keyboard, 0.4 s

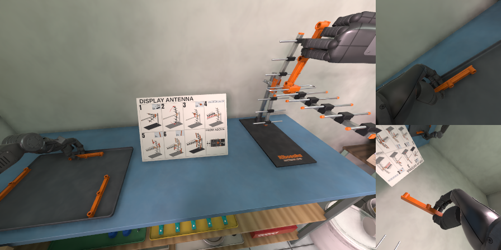R 301 38 373, -8 0 100, -100 -1 -8, 8, tips 15 35 124, 23 58 125, 6 59 125, -10 43 56, -22 41 51. L -546 498 453, 10 99 4, 11 3 -99, 13, tips 15 -33 124, 24 -61 125, 6 -60 125, -10 -40 66, -21 -39 60. Base. Head 9 29. Camera 517, -1 58 81, 100 2 0

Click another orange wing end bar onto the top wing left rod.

R> x8 L> d1 r1 s5 x13 thumb 1 -13 -5 index -1 5 -2 middle 0 4 -3 ring 0 0 -3 little 0 0 -3
